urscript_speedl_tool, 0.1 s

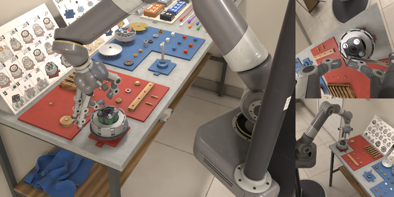R -138 738 939, 31 93 22, -76 38 -53, 14, tips 0 -20 158, 30 124 157, 0 18 160, -30 118 163. Base. Camera 862, 0 61 79, 100 -1 0

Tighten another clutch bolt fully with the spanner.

speedl(in_tool([-0.028, -0.031, 0.016, 0.02, 0.51, 1.42]), a=5)
rq_move(230)
set_thumb([0.000, 0.000, 0.000])
set_index([0.000, 0.000, 0.000])
set_middle([0.000, 0.000, 0.000])
set_ring([0.000, 0.000, 0.000])
set_base([-0.001, 0.000, 0.01])
